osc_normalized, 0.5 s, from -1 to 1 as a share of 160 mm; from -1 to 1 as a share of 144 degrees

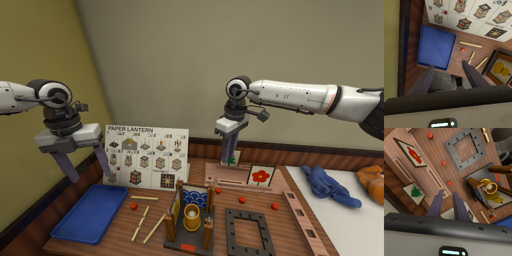R 508 -262 1017, 0 1 -100, -44 90 1, 28. L 540 200 1026, 0 0 -100, 0 -100 0, 80. Base. Camera 157 -24 1374, 83 -23 -50, -27 -96 0

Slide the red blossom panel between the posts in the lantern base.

[-0.072, -0.678, -0.162, 0.000, -0.001, 0.175, 0.57, 0.000, 0.000, 0.000, 0.000, 0.000, 0.000, -0.25, 0.000, 0.000, 0.000]
